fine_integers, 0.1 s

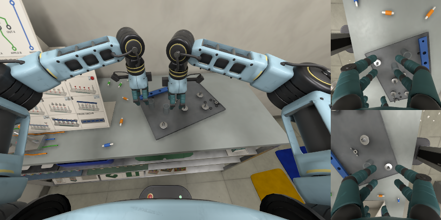R 453 -41 194, 0 0 -100, -100 -8 -1, 38, tips 19 -27 131, 19 27 131, -19 27 131, -19 -27 131. L 475 99 193, 0 0 -100, 100 9 0, 38, tips 19 27 131, 19 -27 131, -19 -27 131, -19 27 131. Base. Head 0 52. Camera 129 1 553, 61 0 -79, 0 -100 0
45318,-4086,19386,-23073,21256,-41,3823,1865,-2706,13112,1857,2737,13109,-1857,2708,13100,-1857,-2706,13106,47524,9896,19335,-21183,-23194,30,3771,1881,2726,13140,1857,-2665,13107,-1857,-2675,13147,-1857,2705,13110,0,0,0,-5,9078

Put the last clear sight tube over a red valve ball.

48413,-3794,19395,-23062,21261,-49,3876,1865,-2700,13114,1857,2779,13098,-1857,2691,13100,-1857,-2668,13068,50248,9486,16588,-21179,-23186,32,3786,1885,2773,13090,1857,-2726,13062,-1857,-2671,13152,-1857,2697,13115,-3,4,1,-4,9075
